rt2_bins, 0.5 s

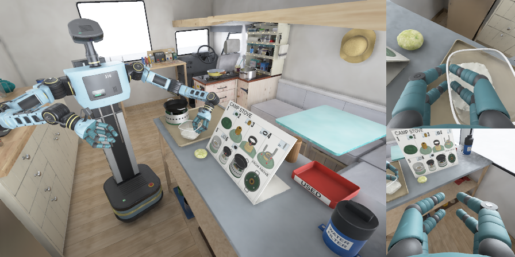R 601 -132 248, 60 60 -53, 71 -71 0, 20, tips 18 -18 131, 19 19 131, -19 18 131, -19 -18 131. L 539 353 57, 8 -70 -71, -97 -23 12, 0, tips 19 4 128, 19 -11 131, -19 -9 130, -19 7 130. Base. Camera 1301 -234 637, -70 51 -51, 62 78 -6

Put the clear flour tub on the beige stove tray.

0 128 128 128 128 128 128 209 128 128 128 128 128 128 128 128 128 128 128 128 128 128 128 128 128 128 190 128 151 132 128 114 129 128 116 129 128 141 129 128 128 128
